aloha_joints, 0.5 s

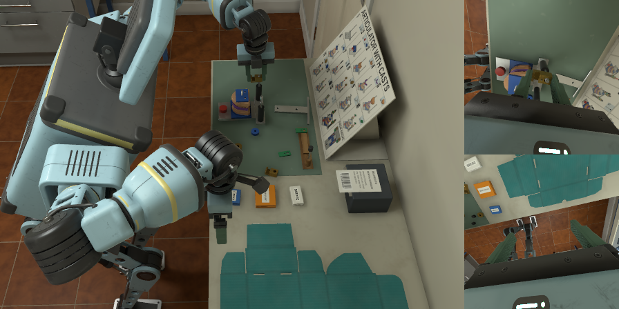R joints 25 127 28 119 131 -87 40, 375 -328 277, 0 0 -100, 0 -100 0, 110. L joints 138 56 -103 112 -85 89 -35, 488 289 114, 5 5 -100, 100 1 5, 36. Torso joints 344. Base. Camera 397 -911 1206, 0 63 -78, 100 -2 -1
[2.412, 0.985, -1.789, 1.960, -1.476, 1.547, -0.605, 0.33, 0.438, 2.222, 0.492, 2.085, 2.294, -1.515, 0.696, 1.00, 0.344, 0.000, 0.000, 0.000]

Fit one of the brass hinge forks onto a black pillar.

[2.381, 0.990, -1.790, 1.947, -1.472, 1.520, -0.629, 0.24, 0.438, 2.222, 0.492, 2.085, 2.293, -1.515, 0.696, 1.00, 0.344, 0.000, 0.000, 0.000]
